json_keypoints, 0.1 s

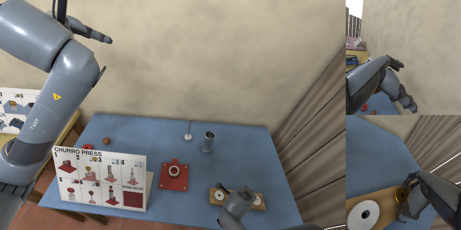R 291 -359 831, -1 -1 -100, 37 -93 0, 24, tips 16 17 109, 26 71 109, 6 44 70, -13 40 62. L 599 132 1499, 74 -45 -50, -58 -80 -13, 96, tips 17 13 122, 29 -106 124, 6 -107 125, -18 -107 121. Base. Camera 128 -12 1658, 67 -11 -74, -17 -99 0
{"right": {"points": [291.7, -358.6, 951.1, 282.6, -338.8, 831.0, 299.0, -379.9, 831.2], "thumb": [16.0, 16.6, 108.6], "index": [26.2, 70.7, 108.8], "middle": [5.6, 44.1, 69.9], "ring": [-13.2, 40.3, 62.1]}, "left": {"points": [510.1, 186.4, 1559.5, 564.9, 85.3, 1492.0, 632.3, 178.6, 1506.8], "thumb": [16.8, 12.7, 121.9], "index": [29.1, -105.9, 123.5], "middle": [5.6, -106.9, 124.6], "ring": [-18.0, -107.0, 121.0]}, "base": [0.0, 0.0, 0.000]}

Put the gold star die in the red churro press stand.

{"right": {"points": [291.9, -359.6, 950.4, 285.4, -346.7, 830.4, 296.3, -374.1, 830.4], "thumb": [18.7, 34.7, 103.6], "index": [25.1, 53.5, 101.5], "middle": [5.6, 44.1, 66.9], "ring": [-13.2, 40.3, 59.1]}, "left": {"points": [510.4, 185.6, 1559.4, 565.2, 84.5, 1491.9, 632.5, 177.8, 1506.7]}}
